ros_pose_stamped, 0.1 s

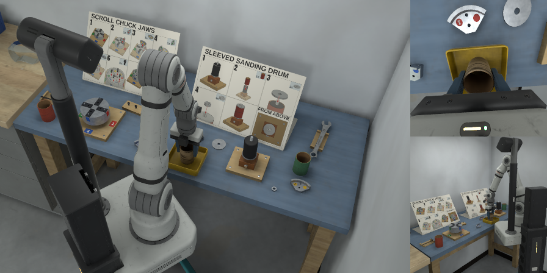R 312 202 913, 0 0 -100, 59 -81 0, 55. Base. Camera -233 -716 2203, 37 55 -75, 84 -55 1
pose: {position: {x: 0.3122, y: 0.2020, z: 0.9133}, orientation: {x: -0.951, y: -0.310, z: -0.001, w: 0.002}}
gripper: {position: 0.0546}
base: {forward: 0.0000, left: 0.0000, turn_left: 0.000}

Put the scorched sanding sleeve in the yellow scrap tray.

pose: {position: {x: 0.3122, y: 0.2020, z: 0.9091}, orientation: {x: -0.951, y: -0.310, z: -0.001, w: 0.002}}
gripper: {position: 0.0524}
base: {forward: -0.0002, left: 0.0000, turn_left: 0.000}
